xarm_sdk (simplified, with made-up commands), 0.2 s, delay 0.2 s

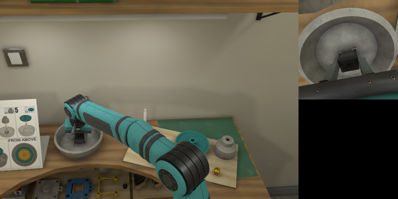R 443 726 45, 11 15 -98, -40 91 9, 45. Camera -332 166 1034, 74 22 -64, 31 -95 3
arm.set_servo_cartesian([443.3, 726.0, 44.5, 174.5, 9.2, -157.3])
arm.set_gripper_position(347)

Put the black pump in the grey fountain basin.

arm.set_servo_cartesian([442.6, 728.2, 38.0, 179.5, 9.2, -156.5])
arm.set_gripper_position(270)
